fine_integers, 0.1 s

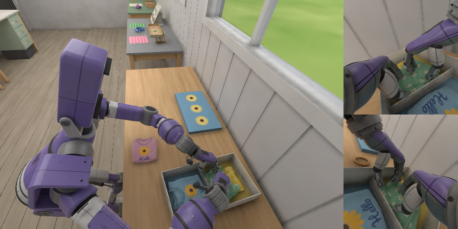R 646 -195 60, 7 18 -98, 77 62 17, 33, tips 15 22 125, 21 70 126, 4 70 125, -13 69 122. L 640 -133 59, 11 -31 -94, -99 5 -14, 33, tips 15 -22 124, 21 -72 125, 4 -69 125, -13 -72 122. Base. Camera 346 -465 841, 17 69 -70, 98 -20 4
64593,-19489,5961,-13297,-28119,-3091,3343,1481,2184,12463,2108,7024,12570,418,7030,12530,-1287,6858,12201,64042,-13304,5915,20253,-21813,4675,3339,1490,-2208,12397,2083,-7181,12518,401,-6914,12497,-1333,-7168,12249,0,0,0

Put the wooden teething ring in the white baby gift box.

64578,-19435,5949,-13288,-28120,-3087,3667,1462,2074,12463,2066,7245,12590,377,7259,12487,-1227,7252,12148,64026,-13360,5921,20237,-21814,4682,3714,1523,-2030,12424,2101,-7327,12549,426,-7288,12494,-1233,-7268,12149,4,8,0
